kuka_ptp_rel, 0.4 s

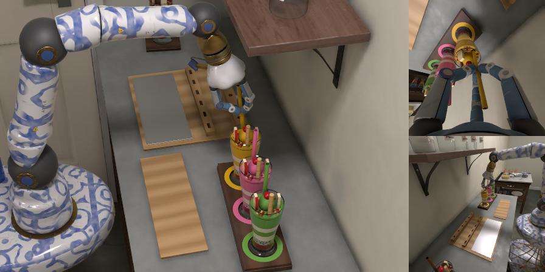R joints 16 7 21 91 -9 63 -5, 546 0 1071, 34 -7 -94, 92 22 32, 4, tips 0 -10 146, 10 6 146, -7 4 146. Torso joints 423. Base. Camera 207 -1151 2053, 16 73 -67, 98 -21 0

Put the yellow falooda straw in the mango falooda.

PTP_REL {A1 0.73, A2 0.24, A3 -0.23, A4 -0.09, A5 1.63, A6 -0.08, A7 -1.24}
GRIP(0.0)
